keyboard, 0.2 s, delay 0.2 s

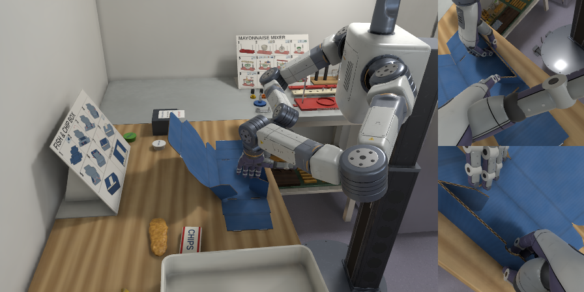R 164 778 1143, 12 99 5, -98 13 -18, 0, tips 18 48 121, 24 61 122, 5 59 120, -12 100 122, -28 99 105. L 121 703 912, -2 92 -39, -5 -39 -92, 96, tips 122 -1 32, 26 -143 97, 4 -153 102, -17 -145 98, -40 -123 85. Base. Camera 797, 1 51 86, 100 -1 0

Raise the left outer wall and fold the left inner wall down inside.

L> d8 f11 s41 i4 q2
